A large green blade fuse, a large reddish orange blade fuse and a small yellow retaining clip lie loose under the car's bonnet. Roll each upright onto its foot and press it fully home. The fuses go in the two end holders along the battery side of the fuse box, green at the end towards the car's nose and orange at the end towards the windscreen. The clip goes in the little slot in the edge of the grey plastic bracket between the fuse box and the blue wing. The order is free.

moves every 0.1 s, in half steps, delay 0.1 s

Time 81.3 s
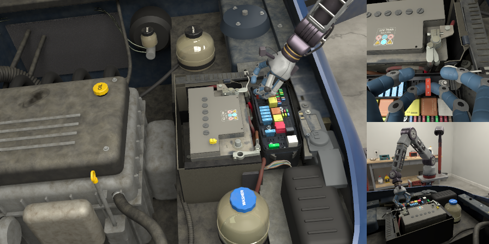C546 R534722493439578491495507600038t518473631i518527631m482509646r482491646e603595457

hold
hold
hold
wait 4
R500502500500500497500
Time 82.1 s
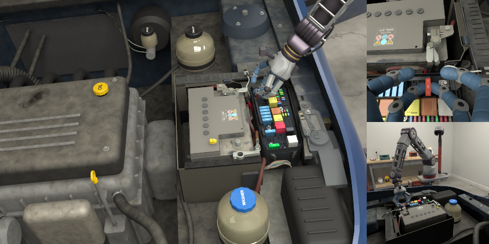C546 R534722493439578491495507600038t518473631i518527631m482509646r482491646e603595457

hold
R500502497
hold
R499500496
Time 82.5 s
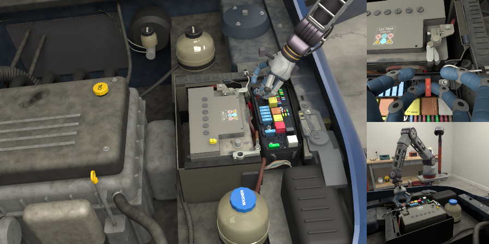C546 R535723493440579491496507600038t518473631i518527631m482509646r482491646e603595456

hold
hold
R496502501
R494502502
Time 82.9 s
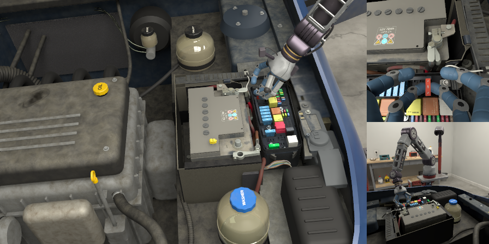C546 R534723492440579492496507600038t518473631i518527631m482509646r482491646e603594456

R494500502
R497500500500500503500
R497502500501502507500
R500502500502502509500
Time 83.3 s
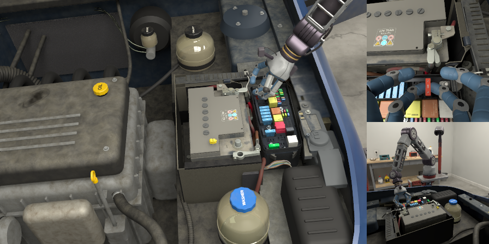C546 R534722493439578492496507600038t518473631i518527631m482509646r482491646e603595456

R503502500502500509500
R504502499500500510500
R506502498502500509500
R507504499503500508500
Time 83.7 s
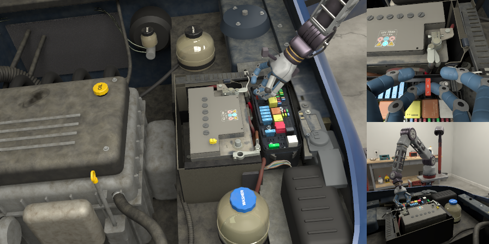C546 R534722492434574493496506600038t518473631i518527631m482509646r482491646e604595458

R504502499
R503500500502500499500
hold
R500500500
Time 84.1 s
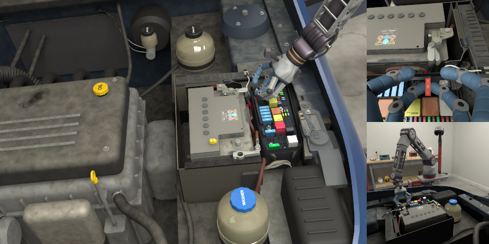C546 R535723492432574494496504600038t518473631i518527631m482509646r482491646e604595458

hold
hold
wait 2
R500502500
hold
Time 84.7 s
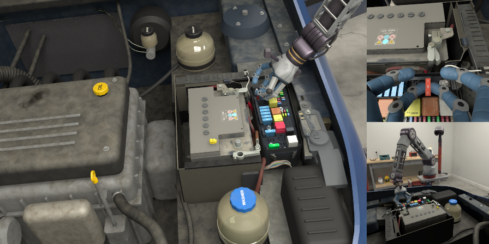C546 R535723492433574494496504600037t518473631i518527631m482509646r482491646e604595458

R500502500
hold
R500504500
hold
R500500500
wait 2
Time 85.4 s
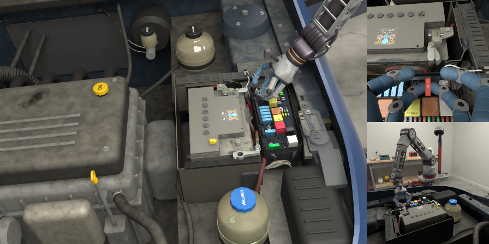C546 R535723492433574494496504600037t518473631i518527631m482509646r482491646e604595458

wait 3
Rm500508500r500494500
Rm500509498r500490498
Rm500509498
Rm500510499r500489499
Rm500510502r500491502
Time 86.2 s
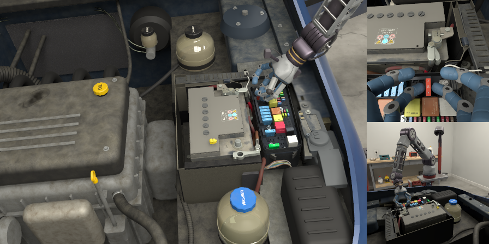C546 R535723492433574494496504600037t518473631i518527631m482515644r482485644e604595458

Rm500506502r500495502
Rm500502502r500498502
hold
hold
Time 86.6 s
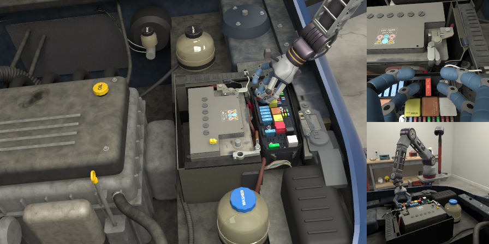C546 R535723492433574494496504600037t518473631i518527631m482523646r482477646e604595458

hold
R500488497503500500500
R502478496506500501500
R502476496506500501500
R500482497506500501500
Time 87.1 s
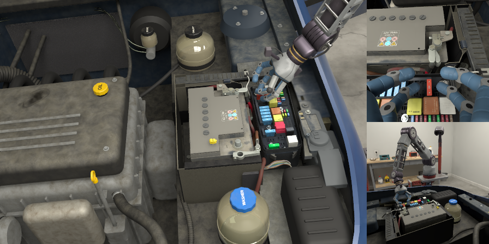C546 R535720492432573496496502600037t518473631i518527631m482523646r482477646e605593456

R500488500
hold
R500500500
hold
Rm500490500r500508500
Rm500480493r500520493
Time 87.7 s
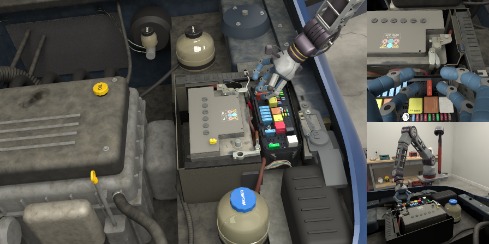C546 R535718492432573497496500600037t518473631i518527631m482523646r482477646e605591455

Rm500480492r500520492
Rm500480491r500520491
Rm500487494r500513494
Rr500512495
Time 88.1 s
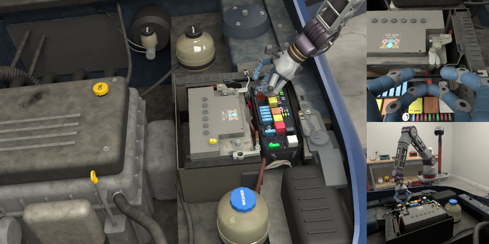C546 R535718492432573497496500600037t518473631i518527631m482506641r482494641e605591455

hold
hold
hold
hold
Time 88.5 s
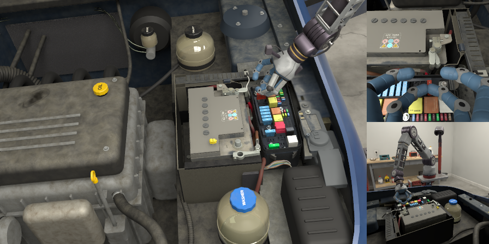C546 R535718492432573497496500600038t518473631i518527631m482505641r482494641e605591455

R500504500
R497512502
R495518504498502501500
R496520501
R499524498500500500500
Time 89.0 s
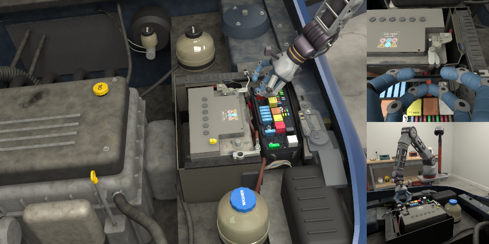C546 R534720492432573497496500600038t518473631i518527631m482506641r482495641e605593456

R498526497
R498528497r500516492
R498532497m500485493
R499532498m500484493
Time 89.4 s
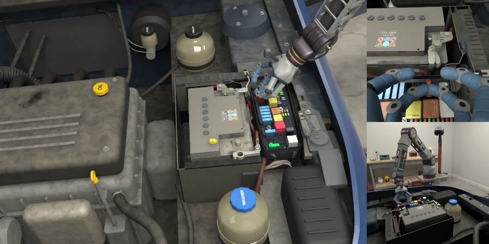C546 R534722492432573498496500600038t518473631i518527631m482505640r482495640e604594457

R499530498
R498532497
R498536497
hold
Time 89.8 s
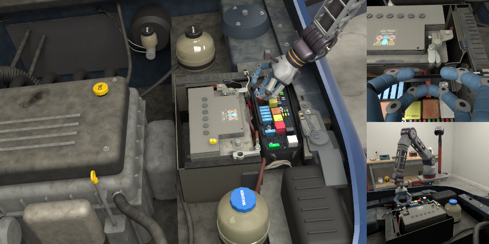C546 R534723492432573498496499600038t518473631i518527631m482505639r482495639e603595457

R496536495
R496538495
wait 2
R494510492m500493498r500508498
R489484486m500501500r500499500
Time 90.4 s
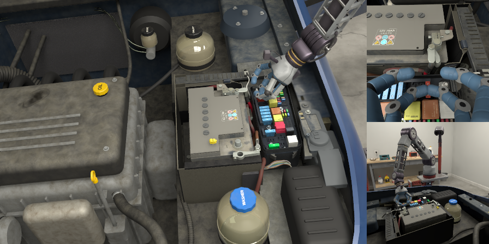C546 R534723492432573498496499600038t518473631i518527631m482504639r482494638e603595457

R475454469498500504500t500497503i500502500m500503497r500497497
R463432453499500506500t500491509i500505500m500508493r500492493
R452438436499500506500t500491508m500510493r500490493
R443456425t500494504i500502500m500512495r500489495
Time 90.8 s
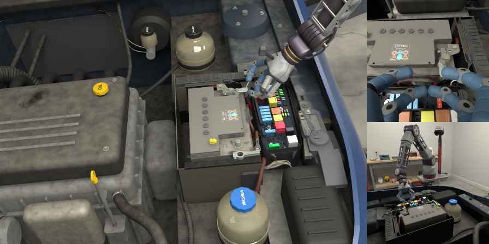C546 R528713484431572497496500600046t518467636i518529631m482509635r482490635e603589450

R437472417501498504500t500498499i500499500m500512497r500489497
R435480416499498506500t500500497i500498500m500511498r500489498
R435490416t500501497i500497500m500510499r500490499
R435496416500500503500t500502497i500497500
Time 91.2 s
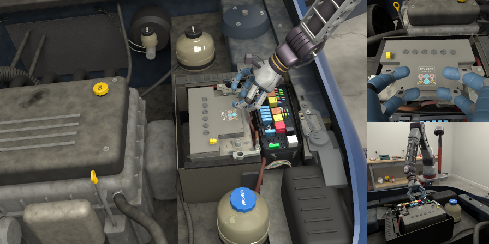C546 R515707467429570497496500600049t518464637i518530631m482522631r482477631e598584438

R434502414500500503500t500502497m500503500r500497500
R438504416499500506500t500503496
R443508425t500503496
R453512438t500503497
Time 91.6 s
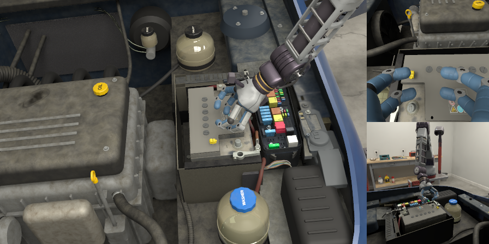C546 R501707449427568497496501600044t518467632i518527631m482527631r482473631e590584428

R465516453500500503500t500502499
R478518469t500502500
R489512483t500503500
R496504495t500503500
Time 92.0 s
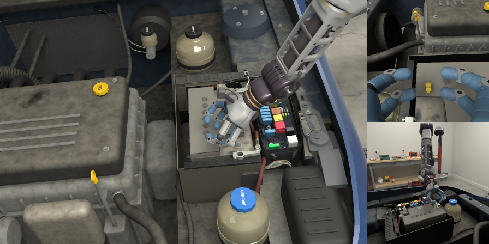C546 R494710440426567497496501600041t518470631i518527631m482527631r482473631e584587422

Rt500503500
hold
Rm500492504r500508504
hold
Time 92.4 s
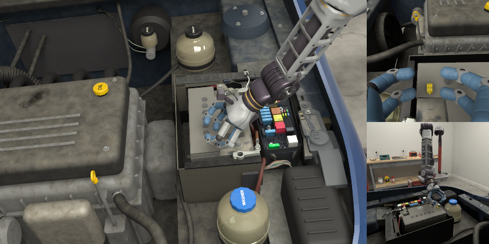C546 R494711440426567497496501600038t518473631i518527631m482527631r482473631e583587422

Rm500491504r500509504
Rm500491503r500509503
Rm500492503r500509503
Rm500495504r500505504
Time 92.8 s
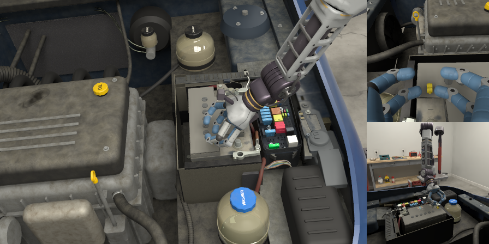C546 R494710440426567497496501600037t518473631i518527631m482517636r482483636e583587422

Rm500499504r500501504
Rm500503505r500497505
Rm500505505r500495505
Rm500505505r500495505
Rm500506504r500494504
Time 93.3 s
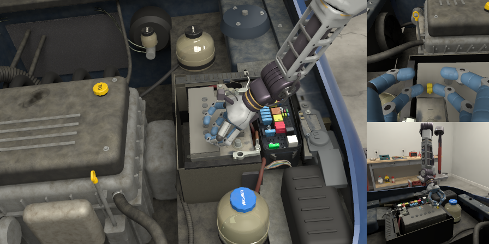C546 R494710440426567497496501600037t518473631i518527631m482517642r482483642e583587422

hold
hold
R500510503501498502500
R501520504
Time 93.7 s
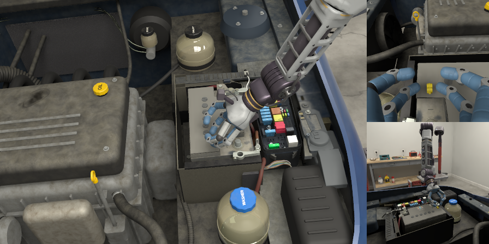C546 R494710440426567497496501600038t518473631i518527631m482522646r482478646e583587422

R500522503
R500518500
R500512500
R500506500
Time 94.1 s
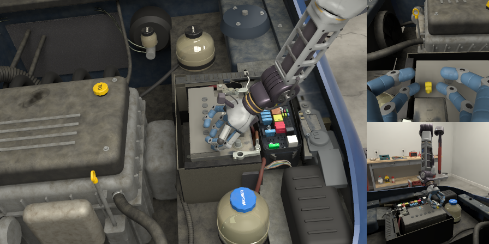C546 R494714440425567496495500600037t518473631i518527631m482522646r482478646e581590424

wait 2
Rm500501501
hold
Rr500509500
Rm500489500r500513499
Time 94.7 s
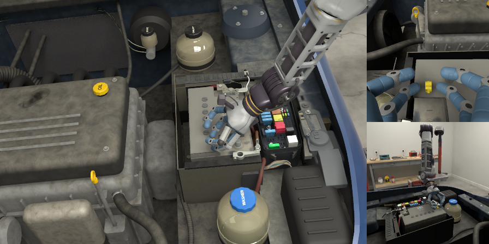C546 R494715440425567496495500600037t518473631i518527631m482523647r482478646e580590424

Rm500487499r500513499
Rr500512498
R500502500m500493499
Rm500495499r500511497
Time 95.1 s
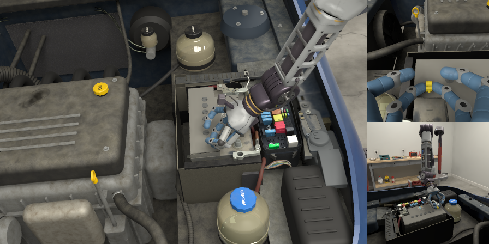C546 R494715440425567496495500600037t518473631i518527631m482514647r482490646e581590424

Rr500516495
Rm500495499r500517494
Rr500518492
Rr500519490
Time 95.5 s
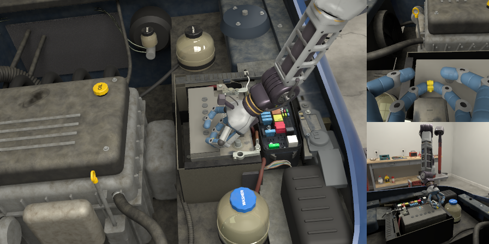C546 R494715440425566496495500600038t518473631i518527631m482516648r482494646e581590424

hold
Rr500516491
Rr500514492
R501500502r500512492
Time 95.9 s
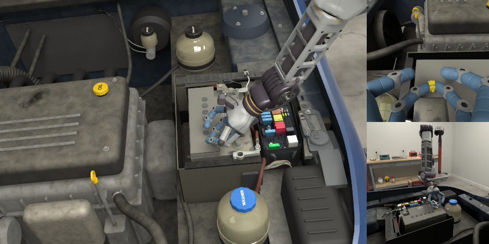C546 R494715440425566496495500600037t518473631i518527631m482518648r482497645e581590424

R508488504r500510493
R518476506
R541466513r500496502
R565470520r500494503
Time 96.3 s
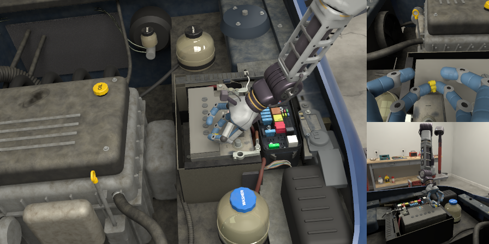C546 R497712441425567496495500600038t518473631i518527631m482520649r482498643e583588424

R583476524r500493504
R590484526r500498502
R594490528r500505499
R595496529r500513495
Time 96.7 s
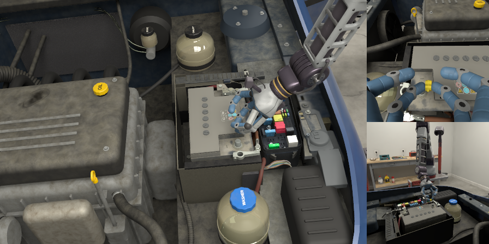C546 R515707447425566497495500600038t518473631i518527631m482513647r482488648e593581427

R595498529
R594500528
R594502528m500493498r500508497
R594506528m500491497
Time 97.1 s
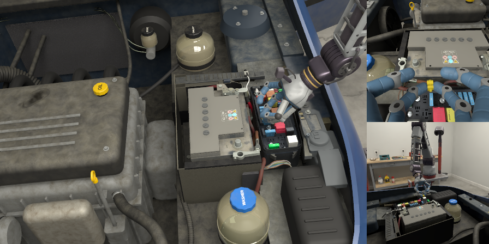C546 R535707453425566497495500600037t518473631i518527631m482516648r482493646e604577432

R591508527r500506497
R584510525499502498500
R573512521
R558516515
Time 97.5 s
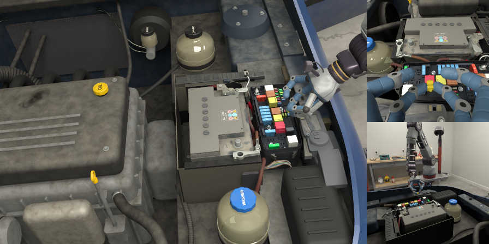C546 R554709458426567497496500600037t518473631i518527631m482515648r482492646e614576440

R540518512
R523518507
R510512503
R503506500
